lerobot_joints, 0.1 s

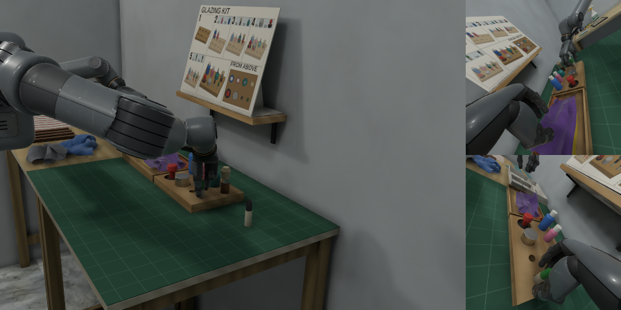R joints 46 71 -67 118 63 -38 14, 536 -147 56, -2 1 -100, 66 75 0, 34, tips 17 21 124, 26 72 124, 6 72 124, -13 40 67. L joints 4 64 -2 117 94 -57 -33, 528 272 147, 15 -21 -97, -55 79 -25, 28, tips 17 -24 123, 26 -69 125, 6 -69 124, -13 -40 66. Torso joints 650. Base. Camera -39 -1109 531, 55 77 -32, 82 -56 5
{"right_j1.pos": 45.8, "right_j2.pos": 71.3, "right_j3.pos": -66.9, "right_j4.pos": 118.0, "right_j5.pos": 63.2, "right_j6.pos": -38.0, "right_j7.pos": 14.1, "right_grip.pos": 35, "right_thumb_x.pos": 16.7, "right_thumb_y.pos": 21.4, "right_thumb_z.pos": 123.8, "right_index_x.pos": 25.8, "right_index_y.pos": 71.7, "right_index_z.pos": 124.4, "right_middle_x.pos": 5.6, "right_middle_y.pos": 72.0, "right_middle_z.pos": 124.4, "right_ring_x.pos": -13.1, "right_ring_y.pos": 40.2, "right_ring_z.pos": 66.8, "left_j1.pos": 3.5, "left_j2.pos": 64.5, "left_j3.pos": -1.8, "left_j4.pos": 116.9, "left_j5.pos": 93.8, "left_j6.pos": -57.5, "left_j7.pos": -33.3, "left_grip.pos": 30, "left_thumb_x.pos": 17.0, "left_thumb_y.pos": -24.0, "left_thumb_z.pos": 123.2, "left_index_x.pos": 25.5, "left_index_y.pos": -69.1, "left_index_z.pos": 124.6, "left_middle_x.pos": 5.6, "left_middle_y.pos": -68.9, "left_middle_z.pos": 124.2, "left_ring_x.pos": -13.1, "left_ring_y.pos": -40.5, "left_ring_z.pos": 66.5, "t1.pos": 650.4, "forward.pos": 0.0, "left.pos": 0.0, "turn_left.pos": 0.0}

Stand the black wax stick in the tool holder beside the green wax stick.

{"right_j1.pos": 46.6, "right_j2.pos": 72.1, "right_j3.pos": -66.4, "right_j4.pos": 118.9, "right_j5.pos": 64.3, "right_j6.pos": -38.8, "right_j7.pos": 14.1, "right_grip.pos": 36, "right_thumb_x.pos": 16.8, "right_thumb_y.pos": 21.1, "right_thumb_z.pos": 123.8, "right_index_x.pos": 25.7, "right_index_y.pos": 71.3, "right_index_z.pos": 124.3, "right_middle_x.pos": 5.6, "right_middle_y.pos": 71.2, "right_middle_z.pos": 124.5, "right_ring_x.pos": -13.2, "right_ring_y.pos": 39.9, "right_ring_z.pos": 66.8, "left_j1.pos": 3.5, "left_j2.pos": 64.5, "left_j3.pos": -1.8, "left_j4.pos": 116.9, "left_j5.pos": 93.8, "left_j6.pos": -57.5, "left_j7.pos": -33.4, "left_grip.pos": 30, "left_thumb_x.pos": 17.1, "left_thumb_y.pos": -24.1, "left_thumb_z.pos": 123.2, "left_index_x.pos": 25.6, "left_index_y.pos": -69.0, "left_index_z.pos": 124.7, "left_middle_x.pos": 5.6, "left_middle_y.pos": -69.3, "left_middle_z.pos": 124.0, "left_ring_x.pos": -13.3, "left_ring_y.pos": -40.2, "left_ring_z.pos": 66.4, "t1.pos": 650.4, "forward.pos": 0.0, "left.pos": 0.0, "turn_left.pos": 0.0}
